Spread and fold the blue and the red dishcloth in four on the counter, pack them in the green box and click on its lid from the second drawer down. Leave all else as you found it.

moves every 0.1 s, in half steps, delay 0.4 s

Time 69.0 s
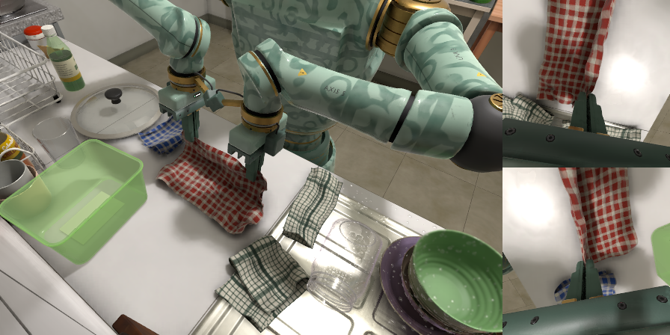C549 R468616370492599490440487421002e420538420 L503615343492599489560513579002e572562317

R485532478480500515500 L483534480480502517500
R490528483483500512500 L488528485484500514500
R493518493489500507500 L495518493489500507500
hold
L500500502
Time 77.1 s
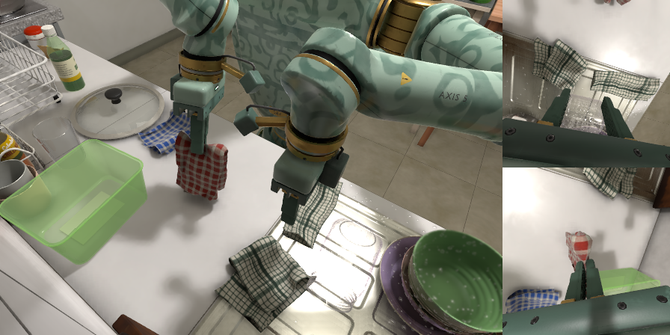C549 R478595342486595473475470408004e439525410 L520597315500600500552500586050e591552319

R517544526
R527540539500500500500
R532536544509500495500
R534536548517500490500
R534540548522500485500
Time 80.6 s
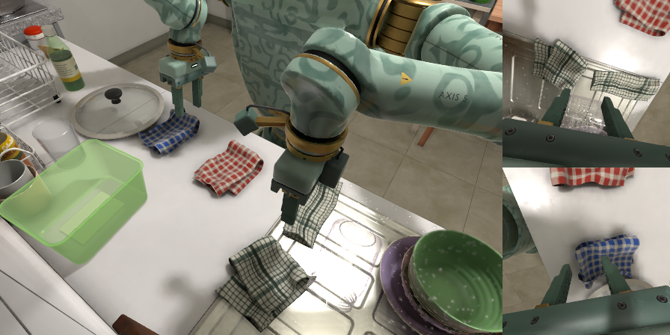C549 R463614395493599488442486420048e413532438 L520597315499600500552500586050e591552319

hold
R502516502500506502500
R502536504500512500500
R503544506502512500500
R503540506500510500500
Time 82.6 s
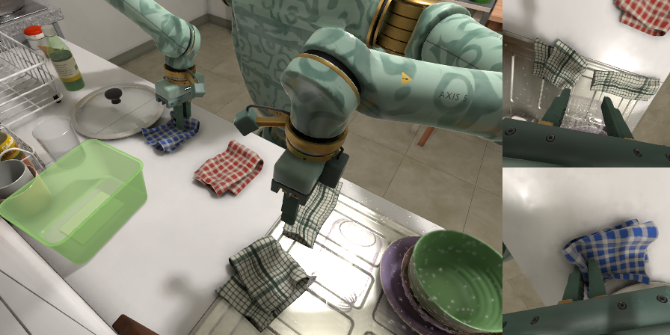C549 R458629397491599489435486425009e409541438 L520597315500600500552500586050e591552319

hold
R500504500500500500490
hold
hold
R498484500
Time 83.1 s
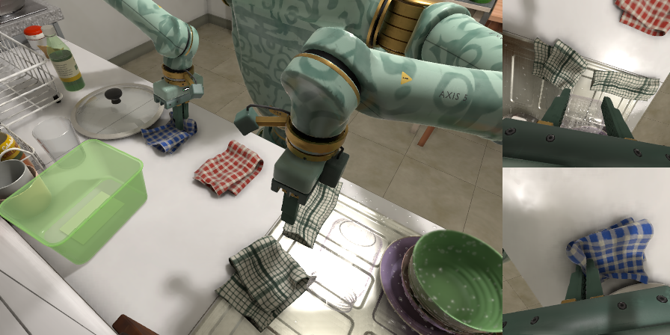C549 R458629396491599489435486425003e409541438 L520597315500600500552500586050e591552319

R496460497
R495436495
R495424493e506450531
R493418493
R493418491
R490420485
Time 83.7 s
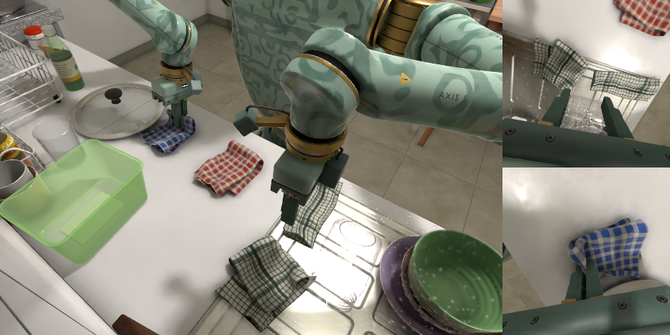C549 R457626395491599489435486425003e409539439 L520597315500600500552500586050e591552319

R489424475500498500500
R483426460498492502500
R479426446497488504500
R477430434495484505500
R474436427494482503500
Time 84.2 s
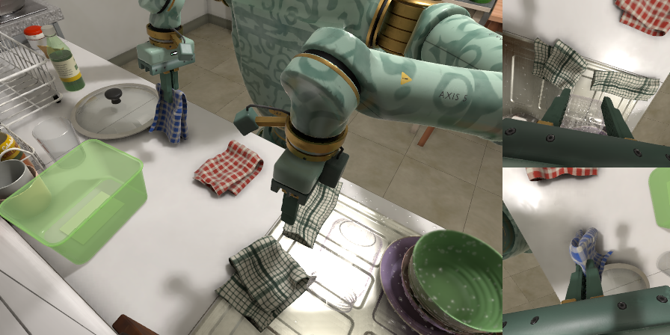C549 R455604393491599489435486425003e412527448 L520597315500600500552500586050e591552319

R474442427494482503500
R475446431494484503500
R481458446495488505500e521482477
R487470463496492502500
R494484483
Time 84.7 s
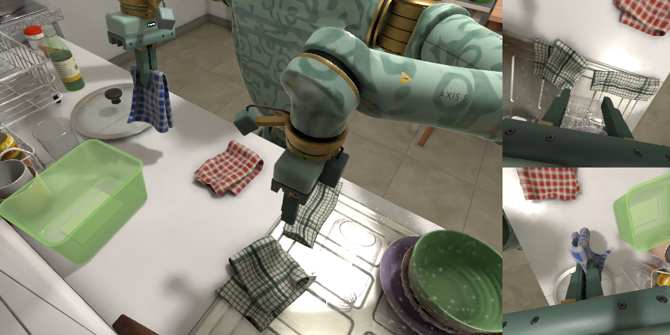C549 R449585378490599486444483419003e416520446 L520597315500600500552500586050e591552319

hold
R500500500
hold
hold
hold
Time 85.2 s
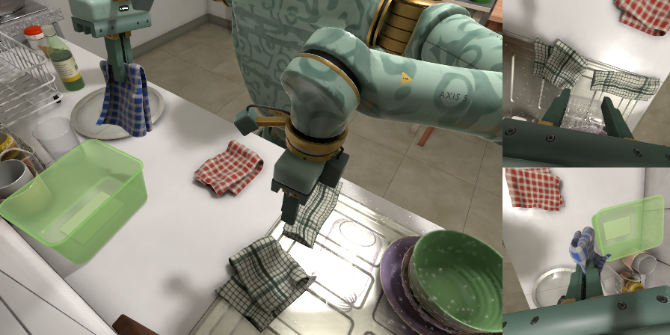C549 R445576365490598482452480414003e420517441 L520597315500600500552500586050e591552319

hold
hold
R500498502500498502500
hold
hold
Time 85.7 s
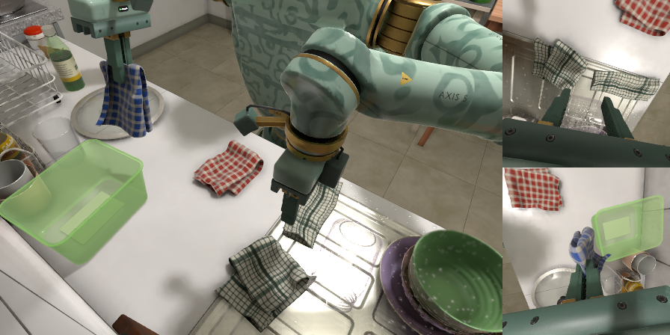C549 R445576365490598482452479415003e420517441 L520597315500600500552500586050e591552319

hold
hold
hold
hold
hold
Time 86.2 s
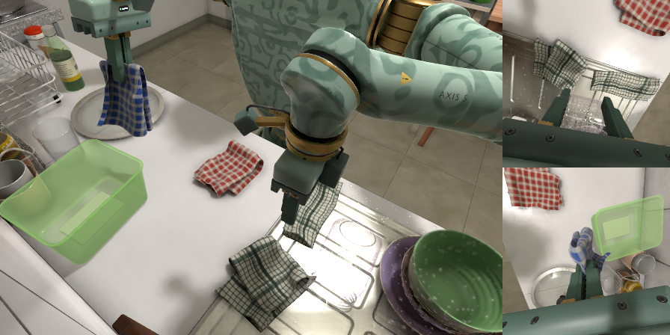C549 R445576365490598482453479414003e420517441 L520597315500600500552500586050e591552319

hold
R489500481498500500500
R479500460494500503500
R468500438492500503500
R460498423491500505500
R452498413491500505500
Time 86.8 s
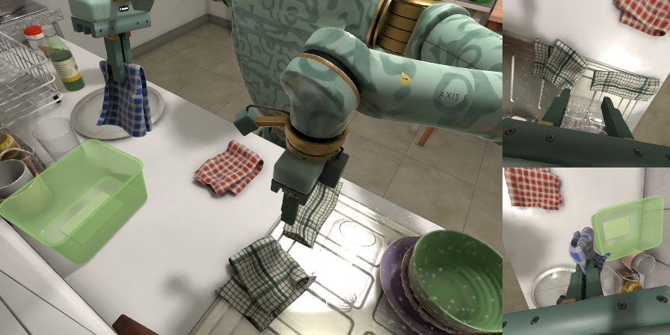C549 R445576365490598482453479414003e420517441 L520597315500600500552500586050e591552319

R452500411489500506500
R452506411489500506500
R453512415489498507500
R461526430491498505500
R471542445492500503500
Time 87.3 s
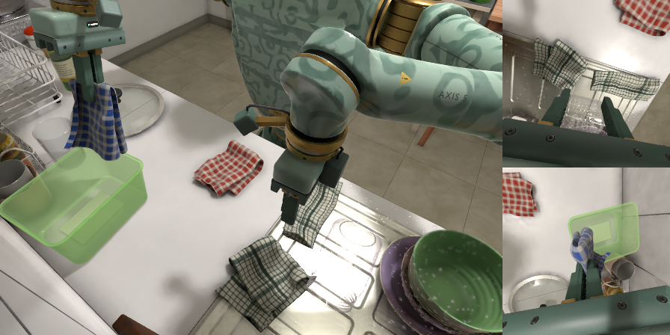C549 R434576346487596476453473416003e424521428 L520597315500600500552500586050e591552319

R479554460494500503500
R484562470
R486564474496500502500
R487566477
R492564487500500500500
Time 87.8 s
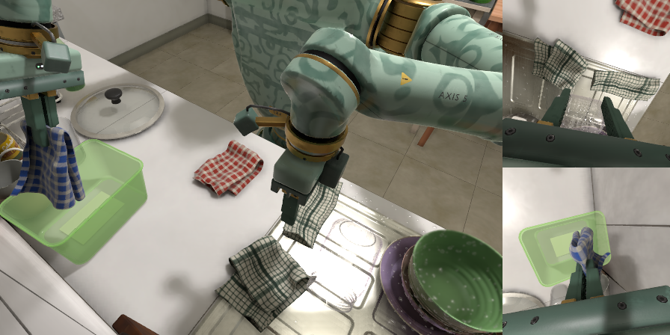C549 R425581329484594470455466418003e427529418 L520597315500600500552500586050e591552319

R500560498504500498500
R508554513511500494500
R513550523517500492500
R516548528519500489500
R518544532519500489500
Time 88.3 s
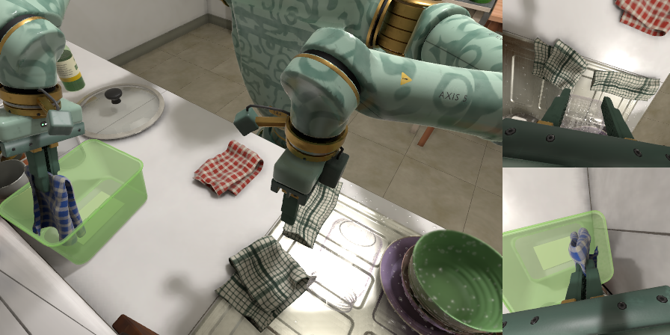C549 R421599322483593469455464418003e427540412 L520597315500600500552500586050e591552319

R517538534519500489500
R519534534517500490500
R519530536517500492500
R519528536515498492500
R519524534513498492500
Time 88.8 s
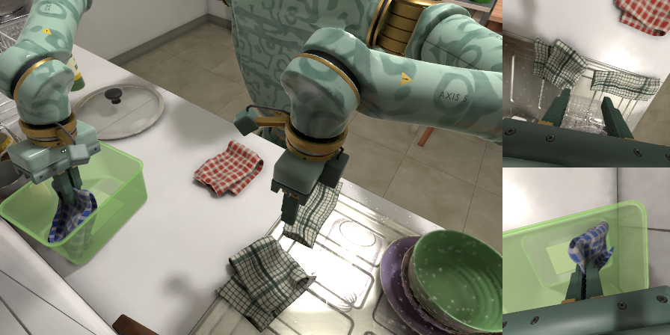C549 R424613327490598482453480414003e428546409 L520597315500600500552500586050e591552319

R516522528513500492500
R510512517
hold
R500498502
R500498502
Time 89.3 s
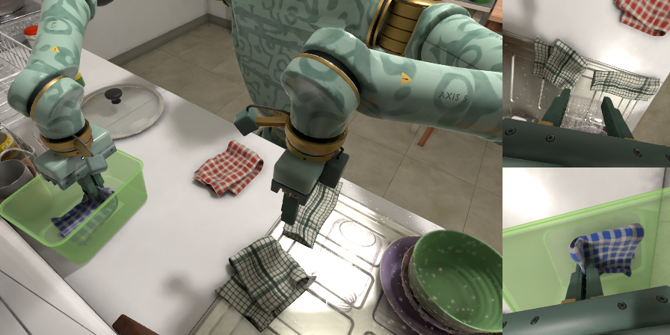C549 R429621336498600496452496412003e427549409 L520597315500600500552500586050e591552319

hold
hold
hold
R503494508500500500527
R508488515
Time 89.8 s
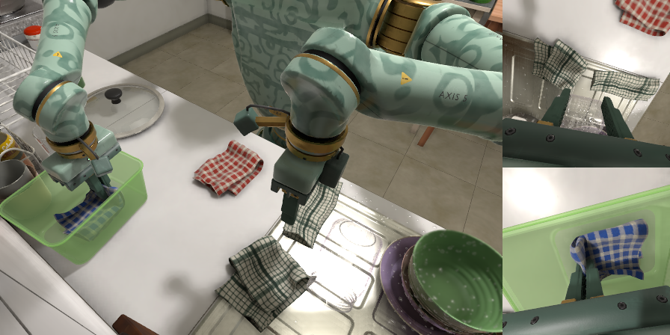C549 R430623338500600500452500412003e427550409 L520597315500600500552500586050e591552319

R508472515
R506456513
R505436507
R502422504
R502414504
R509414507
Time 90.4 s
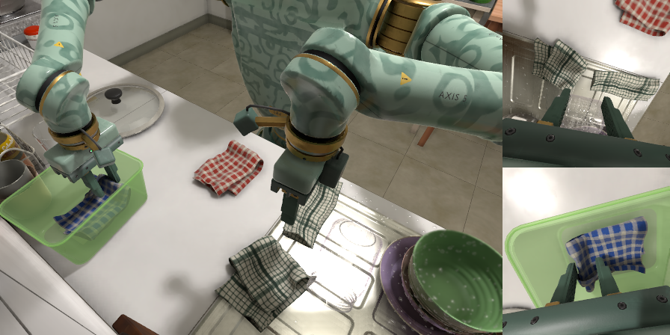C549 R431619341500600499452499413030e425548411 L520597315500600500552500586050e591552319

R529430522496504502500
R553450537493508505500e491450539
R567470552491512507500e490452544
R576484557489512507500e489464540
R582500554489512506500
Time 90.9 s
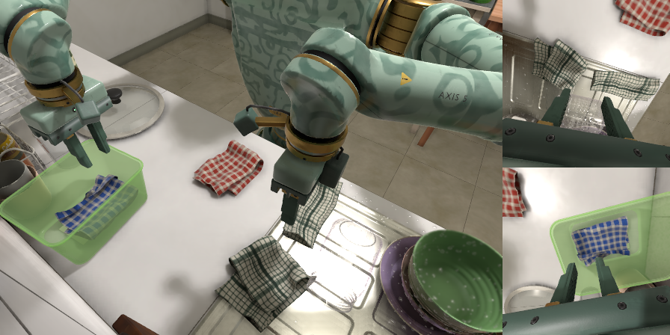C549 R433598342500600499451499413030e426536414 L520597315500600500552500586050e591552319

R585508547491510505505
R586522541
R589534533500502500504
R588544527
R586544523500500500504
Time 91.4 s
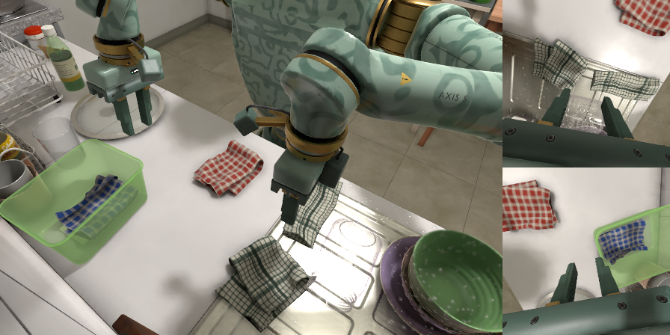C549 R454594356492599489442486419035e424525425 L520597315500600500552500586050e591552319

R586544523
R585544521500500498503
R583544521
R577540520
R561530516
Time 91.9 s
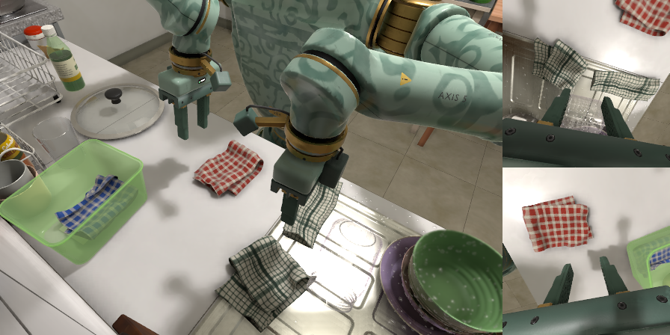C549 R475603362491599488442485420043e429527418 L520597315500600500552500586050e591552319

R542520511
R521510505
hold
hold
hold
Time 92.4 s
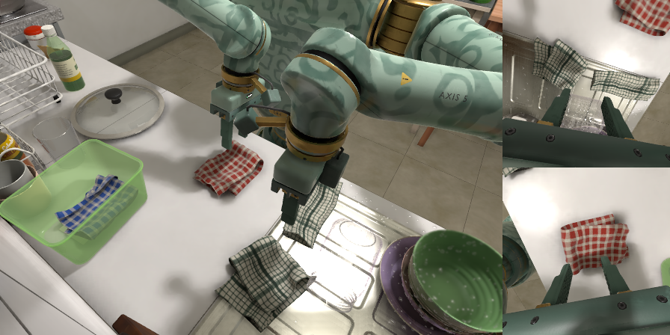C549 R494614367492599488442486420046e439531406 L520597315500600500552500586050e591552319

hold
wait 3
R505516505
R511536509
R513544510
R511540509500502500500
